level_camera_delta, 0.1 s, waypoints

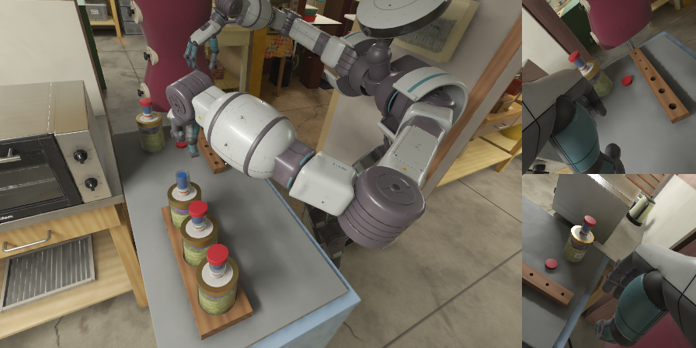R -190 416 1144, 0 100 1, -86 0 -51, 47, tips 22 24 153, 34 91 155, 9 92 155. L -170 494 676, -1 100 0, 55 0 -83, 32, tips 24 -22 136, 24 -94 138, 9 -54 93. Camera 673, 7 64 76, 99 -11 0

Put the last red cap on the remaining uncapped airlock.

R500500500500500500501t500499500i500500499 L476531566500506501501t499500500i500500500m500500500
